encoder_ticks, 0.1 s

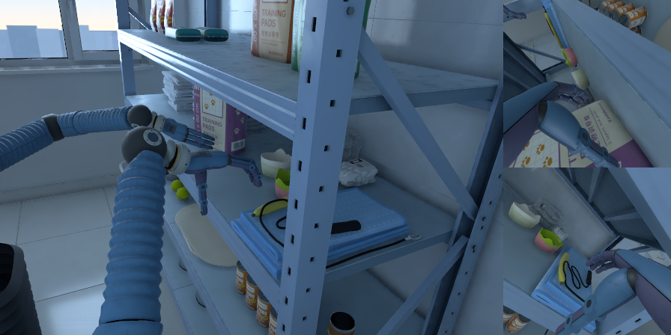R joints 95 55 -45 123 -134 93 -126, 739 -295 129, 45 -3 -89, 89 -6 45, 116, tips 15 -28 138, 23 111 142, 6 111 142, -11 112 137. L joints 107 60 -75 114 51 -46 -27, 866 275 60, 87 27 -42, -30 95 0, 116, tips 15 27 139, 23 -111 143, 6 -111 142, -10 -112 137. Torso joints 138. Camera 430 -984 532, 43 81 -40, 89 -45 4
3133,2673,1541,3453,521,3103,612,116,15,-28,138,23,111,142,6,111,142,-11,112,137,3261,2726,1194,3350,2630,1519,1739,116,15,27,139,23,-111,143,6,-111,142,-10,-112,137,138

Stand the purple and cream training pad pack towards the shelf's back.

3133,2672,1540,3453,521,3103,612,116,15,-27,139,23,111,142,6,111,142,-11,111,137,3260,2725,1192,3336,2643,1532,1721,116,15,27,139,23,-111,143,6,-111,142,-10,-112,137,138
